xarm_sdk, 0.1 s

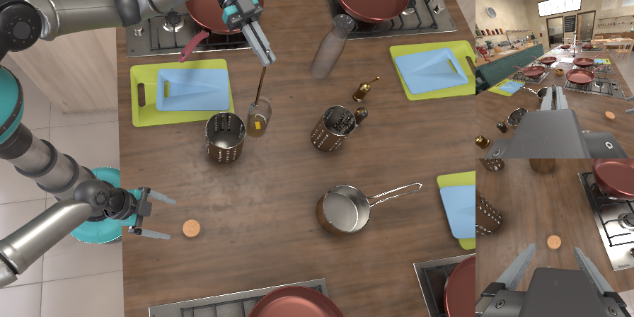R 451 93 148, 50 30 -81, 51 -86 -1, 80. L 449 486 405, 90 -36 -25, -37 -93 0, 6. Camera 640 41 1014, -16 32 -93, 80 59 7
right.set_servo_cartesian([450.6, 93.1, 147.7, -179.4, -35.6, 30.4])
right.set_gripper_position(848)
left.set_servo_cartesian([449.0, 485.7, 405.1, -179.5, -75.5, -22.3])
left.set_gripper_position(67)

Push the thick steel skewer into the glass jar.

right.set_servo_cartesian([450.9, 92.7, 148.0, -179.4, -35.5, 30.4])
left.set_servo_cartesian([457.6, 508.9, 403.9, -179.4, -75.5, -18.6])
left.set_gripper_position(0)
